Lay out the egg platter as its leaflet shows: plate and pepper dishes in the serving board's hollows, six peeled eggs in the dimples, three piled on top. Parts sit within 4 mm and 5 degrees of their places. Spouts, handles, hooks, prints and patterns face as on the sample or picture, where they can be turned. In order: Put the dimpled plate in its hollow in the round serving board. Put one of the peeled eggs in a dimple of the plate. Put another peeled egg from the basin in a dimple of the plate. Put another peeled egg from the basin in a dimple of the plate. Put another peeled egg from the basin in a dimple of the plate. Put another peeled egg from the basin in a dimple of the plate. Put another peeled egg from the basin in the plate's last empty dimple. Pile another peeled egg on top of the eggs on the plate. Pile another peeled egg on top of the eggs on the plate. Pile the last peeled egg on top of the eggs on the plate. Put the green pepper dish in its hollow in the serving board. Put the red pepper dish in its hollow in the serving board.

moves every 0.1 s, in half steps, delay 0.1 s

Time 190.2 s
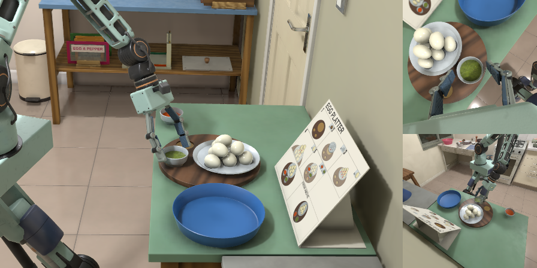C528 R491690579540587470441499419091e402566591

R486456533
R483456557
R480472583
R477488603
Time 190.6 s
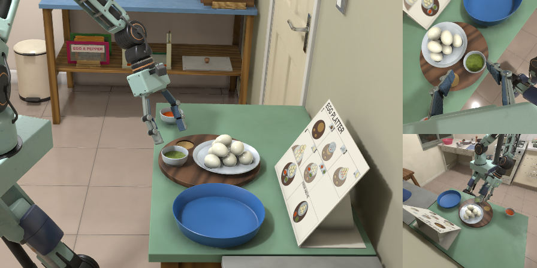C528 R488681591540587470441500419091e395564590

R479500615
R484502621502502502500
R494502622513508513500
R500504620529514527500
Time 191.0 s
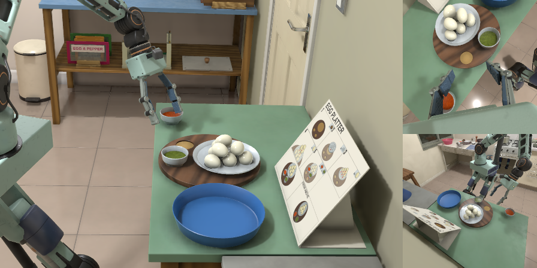C528 R484681614538588471439499420091e393571596

R509506615538518538500
R513508611540522544500
R514516589534520538500
R511526563525514527500
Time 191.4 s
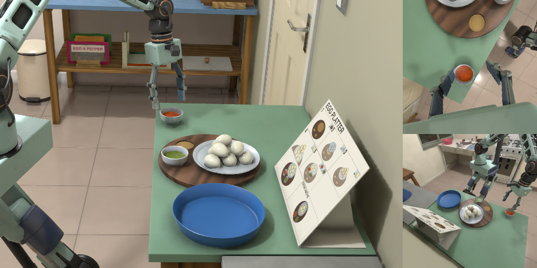C528 R487682639509599491428500431091e413576596

R506528534515506515500
R505524514
R502514502
hold
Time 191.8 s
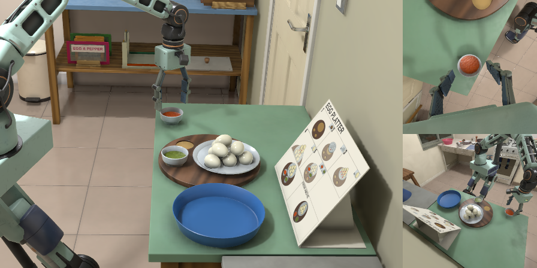C528 R488687646500600499425499434091e424583596

hold
hold
hold
R502508500
R502518500
